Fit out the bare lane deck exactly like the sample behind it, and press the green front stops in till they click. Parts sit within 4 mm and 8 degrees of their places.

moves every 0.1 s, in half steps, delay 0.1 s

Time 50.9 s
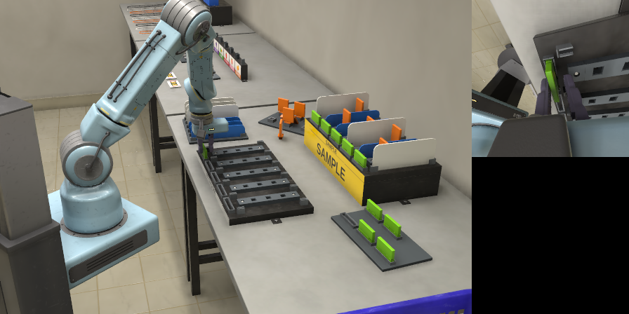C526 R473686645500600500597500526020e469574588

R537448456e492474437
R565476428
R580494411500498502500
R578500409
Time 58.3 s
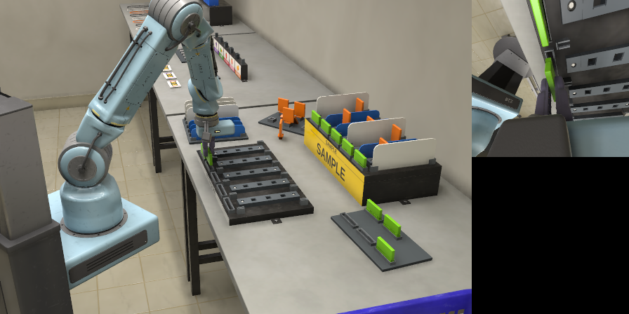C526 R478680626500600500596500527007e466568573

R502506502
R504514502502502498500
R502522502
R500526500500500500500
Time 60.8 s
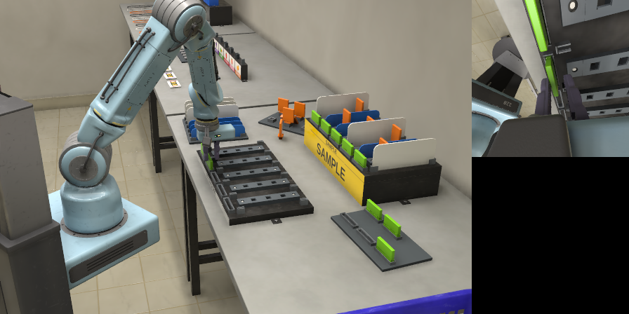C526 R479680625500600501597500526020e466568572

R571474433496498498500e500494440
R584494417494498498500e514506439
R586500413494498498500
R588502416494498500500
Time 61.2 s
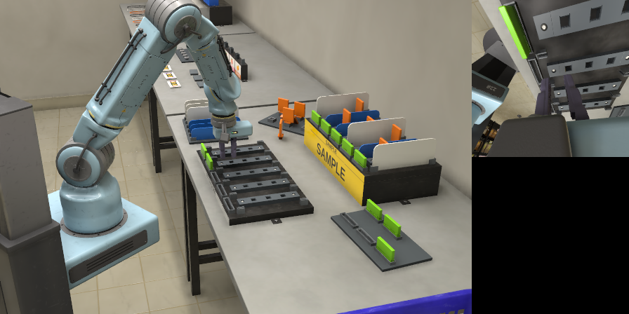C526 R496676609502600497596499528020e467568559

R589500420494498500500
R595502422494496498500
R597502430
R601502432496498498500e534532464
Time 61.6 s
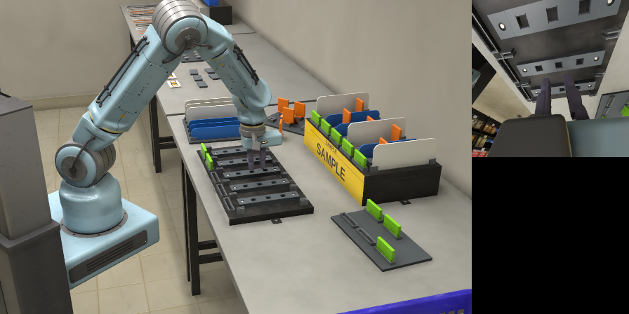C526 R513677594503600494595499530020e470571553

R602500437494498498500e538536468
R604500441494498498500
R606502441494498498500
R606502445496498498500
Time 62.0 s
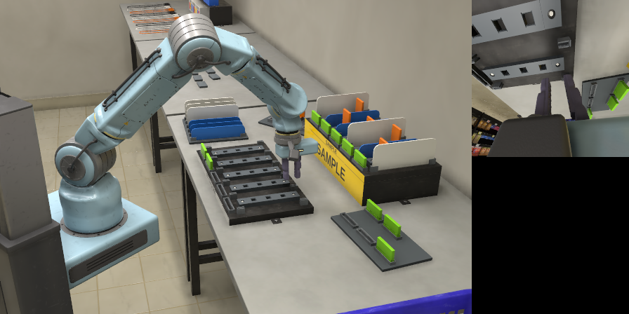C526 R539677579504599490595499531020e481581545

R610500447496498498500
R608500449496498498500
R607502451496498498500e550566499
R607502451496498498500e552574503
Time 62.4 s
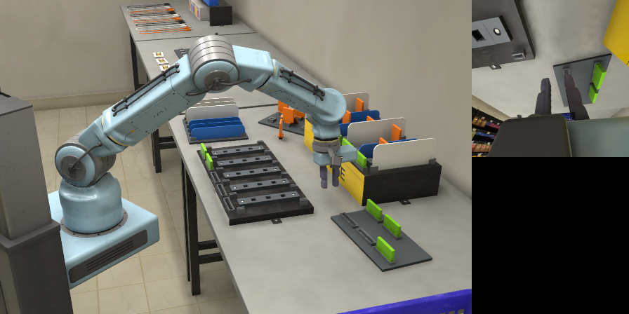C526 R562677567505599487595499532020e491594544

R601502457496498498500e549576515
R589500462496498498500e545574521
R574500469496498498500e540570525
R547500481
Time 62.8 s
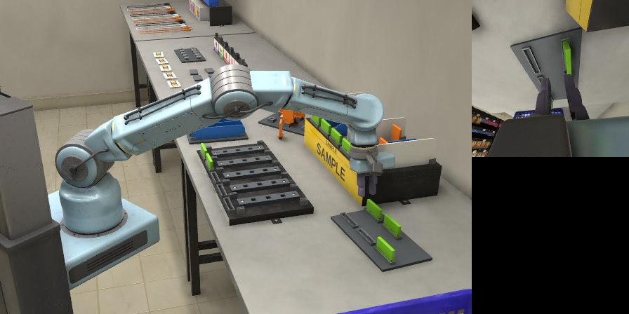C526 R582677558506599485594499534020e501610547

R518500495
hold
hold
R503524516
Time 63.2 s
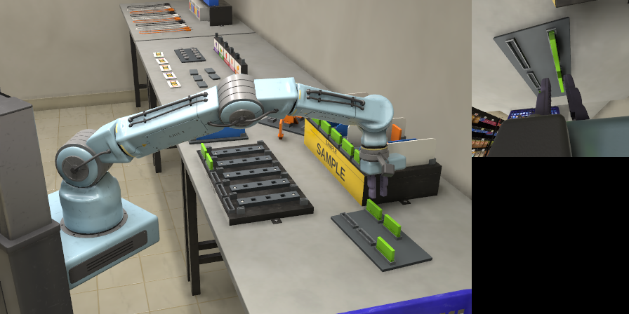C526 R584677557506599485594499534020e502612549

R504544530498500502500
R504546524
R501534508
R502528500
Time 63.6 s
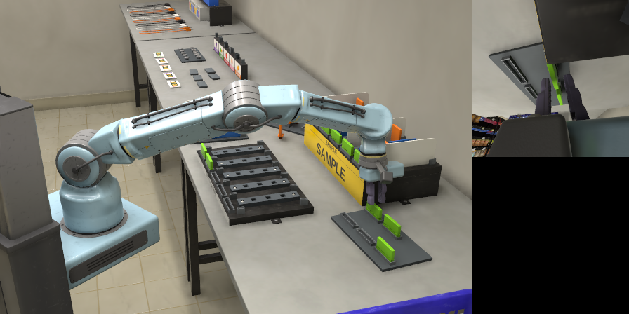C526 R585685561506598483594500534020e504617552

R504528502
R504516502
hold
hold
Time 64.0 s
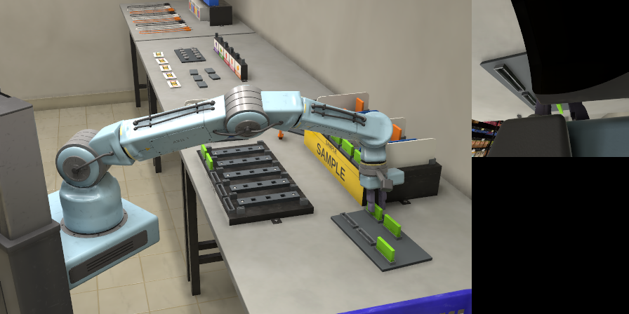C526 R585689562506598484594500534020e505620552

R500500500500500500480
hold
hold
hold
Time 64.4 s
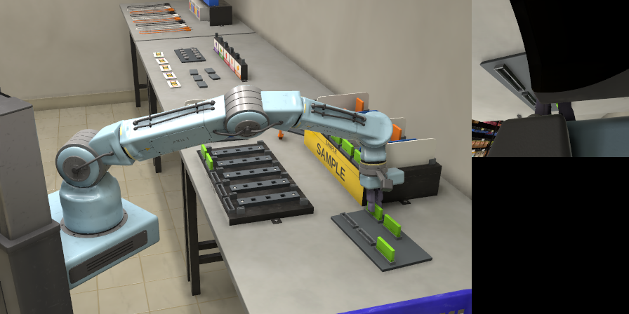C526 R585689562506598484594500534007e505620552

hold
hold
hold
hold
R500466500
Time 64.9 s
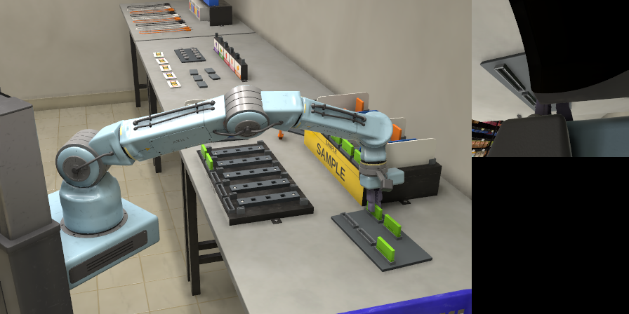C526 R585689562506598484594500534007e505620552

R498428502
R488400505
R473400510
R451428519e461422483
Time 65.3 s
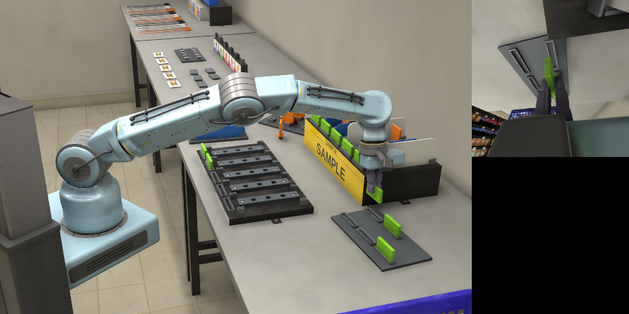C526 R582671563506598484594500534007e501608553

R432462530500502500500
R422484535
R409498542502502500500
R397508545
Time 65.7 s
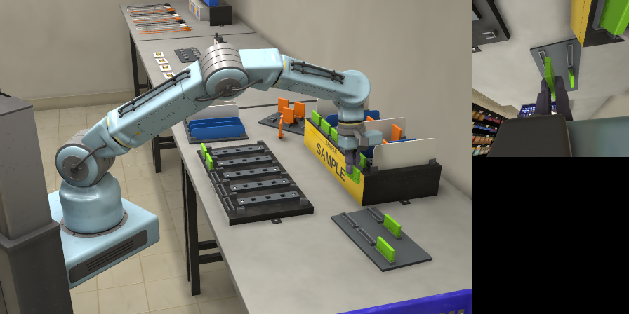C526 R566666570506598484594500533007e490591549

R393514549500504500500
R393514547e454448503
R393512549500502502500
R393512547500502502500
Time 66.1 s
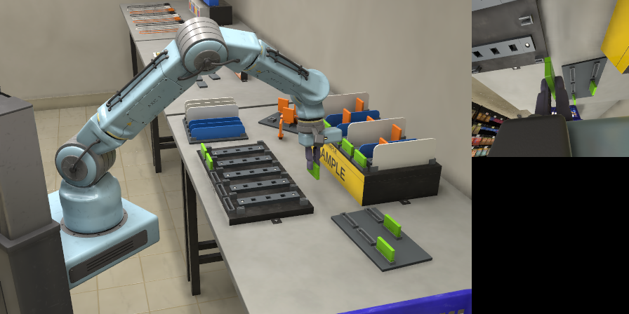C526 R542668581506598483595499531007e479579550

R390514551500502502500
R389514549502504500500
R391512549e461466521
R390512551500502502500e464472526
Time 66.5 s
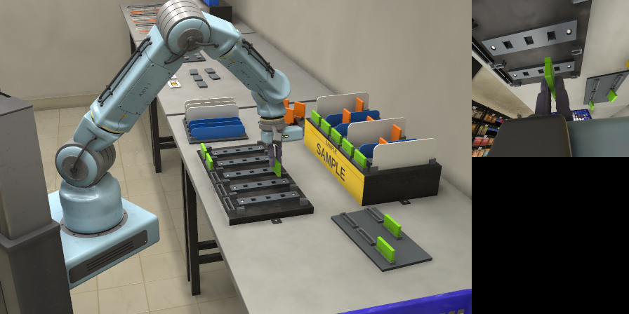C526 R521671590506598484596499529007e472572554

R390514551500502502500e466476532
R390514551500504500500e466476536
R393512547e470478536
R401516544500502502500
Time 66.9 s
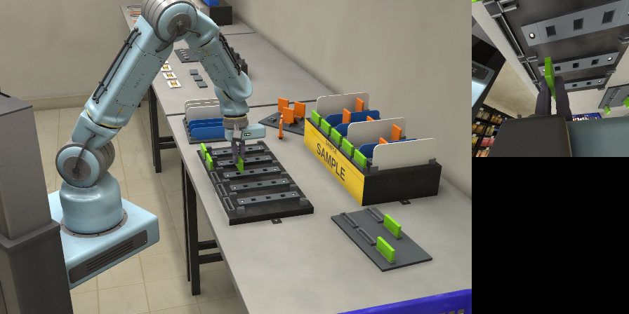C526 R494674602505598483596499527007e462565563

R430528531
R459536519
R483522509
hold
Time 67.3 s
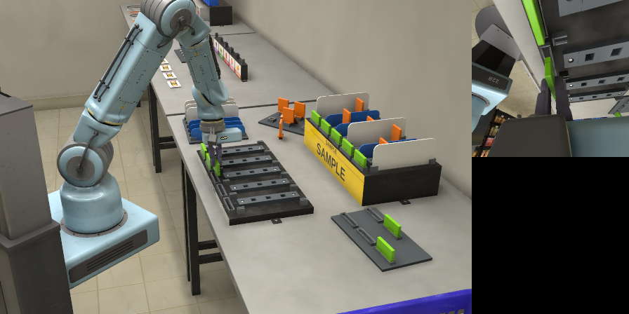C526 R483680607504598483596500526007e463565568

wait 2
R500500500
hold
R500506500
R502514498500500498500
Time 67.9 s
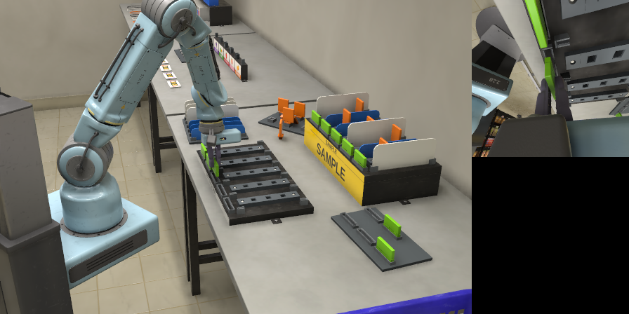C526 R483680607504599483596500526007e464566569

R502520498
R500526500
R500530500
R500530500
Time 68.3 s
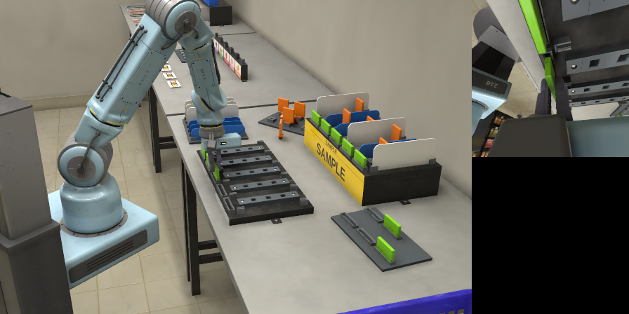C526 R483685607505598483596499527007e467568571

R500522498
hold
hold
R500506498
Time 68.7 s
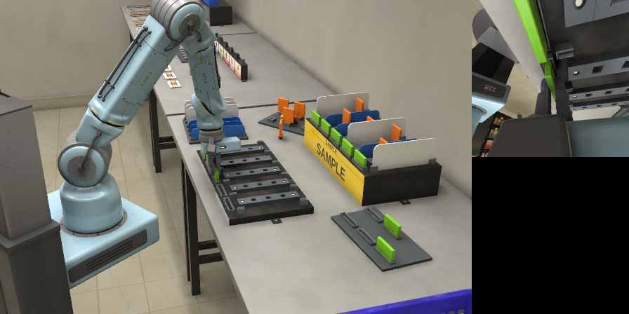C526 R483686607505598484596499526007e468569572

R500498498
R500496498
R500496498500500500500
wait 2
R498498498500500500513
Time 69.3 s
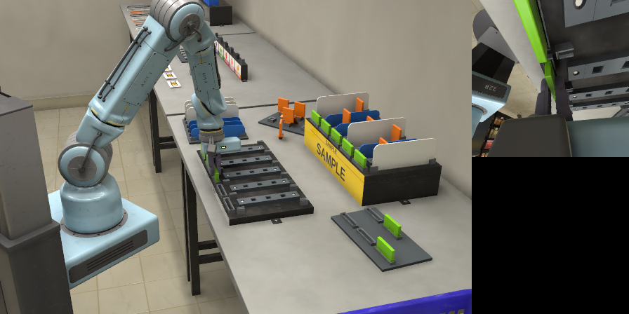C526 R483686607505599484596499526007e467569572

R498500500
hold
hold
hold
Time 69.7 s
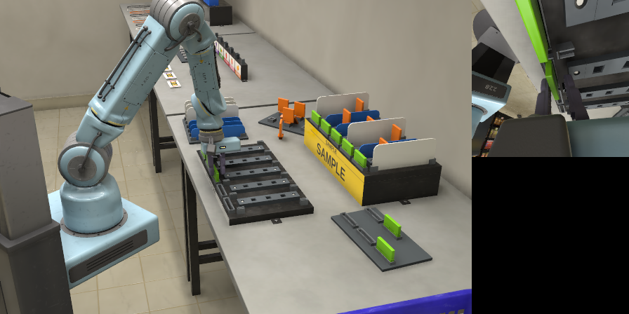C526 R483686607505599484596499526020e467569572

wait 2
R502466498
R511436493
R544440471496500498500e471478458
R581460451492498497500
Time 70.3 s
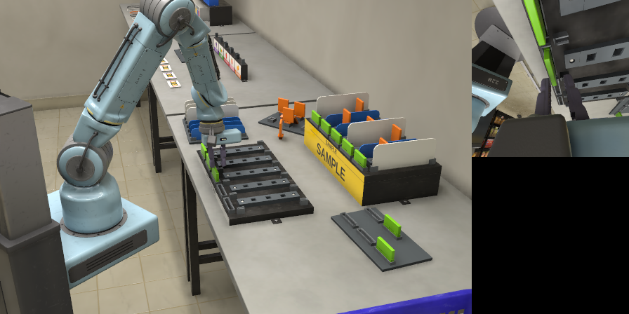C526 R487677604506598483596499526020e462564566

R596478440490498497500
R600484436490498497500
R600488436490498497500
R603490435490498495500e532522472
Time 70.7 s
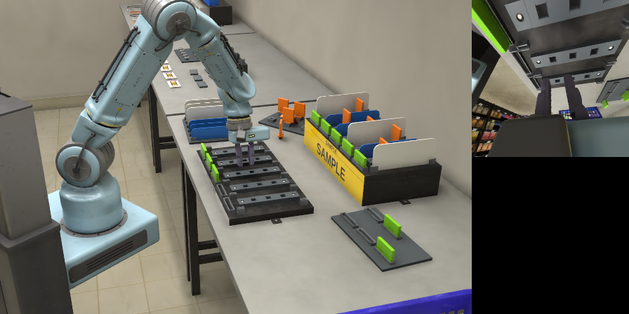C526 R508673591507597476596500528020e465567560

R603492435490498495500
R602496437490498497500
R600500438490498497500
R602502437490496495500
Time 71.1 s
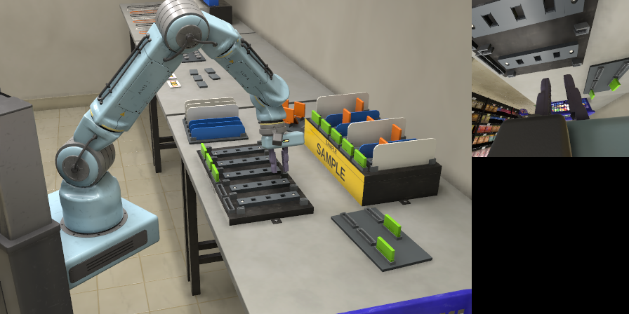C526 R531672577510595469596500529020e474573555

R602504437490496495500
R602506437490498495500e549548483
R604510437490498495500
R602510439492498495500
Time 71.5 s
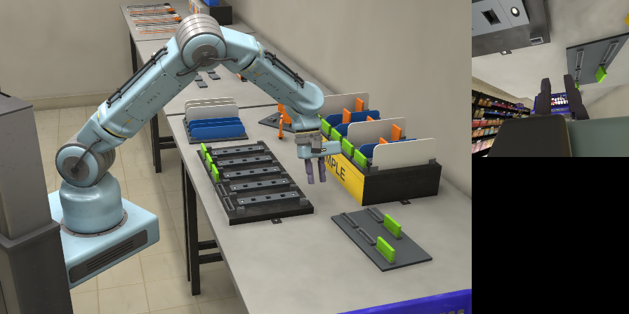C526 R553673563513592463595499531020e484583552

R602512441490496497500
R602514439490496497500
R600514440490498495500
R600514438490498495500e552586497
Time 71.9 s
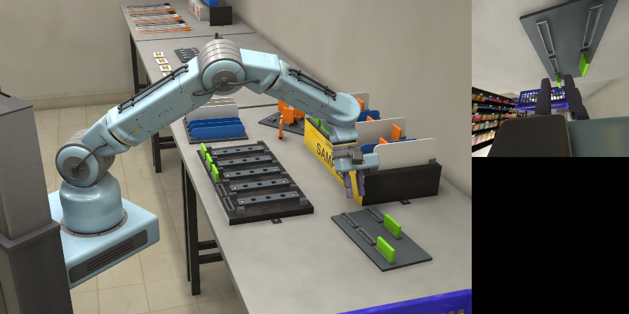C526 R575675550515589457595500532020e495598552

R586514450492496497500
R565512462494498498500
R535506482
R514502497
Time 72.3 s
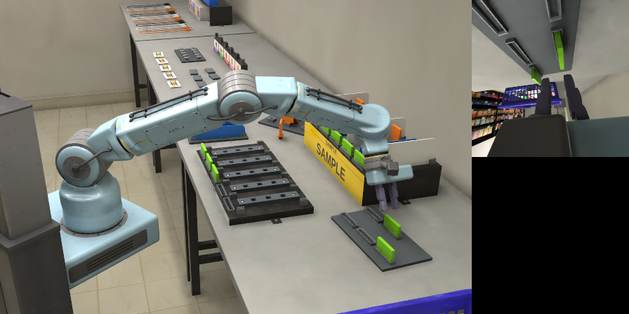C526 R589678541516587454594500534020e503613552

R502498500
hold
R502504500
R510518503
